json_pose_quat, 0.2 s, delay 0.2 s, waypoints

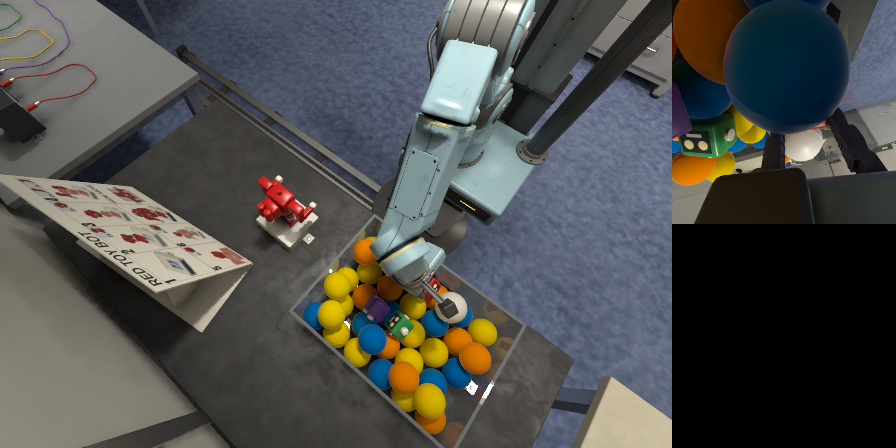R 511 161 83, -12 43 -90, -99 -2 13, 43. Base. Camera 747 112 763, -32 -26 -91, -64 77 1
{"arm": {"position": [0.511, 0.161, 0.083], "rotation": [0.111, -0.684, 0.693, 0.200], "gripper": 0.043}, "base": [0.000, 0.000, 0.000]}

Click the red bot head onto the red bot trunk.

{"arm": {"gripper": 0.033}}
